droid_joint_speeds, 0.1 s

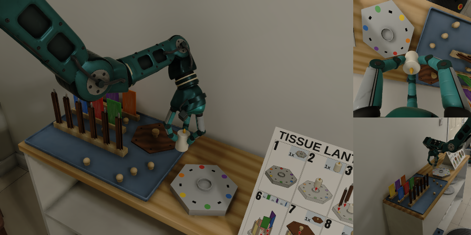R joints -19 27 66 -41 -96 -95, 516 77 147, -6 -3 -100, -34 94 -1, 32, tips 0 -25 152, 20 12 152, -21 12 152. Torso joints 826. Base. Camera 148 -474 668, 43 70 -57, 87 -48 8

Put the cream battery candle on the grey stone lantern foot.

[0.58, -0.01, -0.43, 0.04, 0.80, 0.00, 0.89, 0.000, 0.000, 0.000, 0.000, 0.000, 0.000, 0.000, 0.000, 0.000, 0.000, 0.000, 0.000, 0.00]
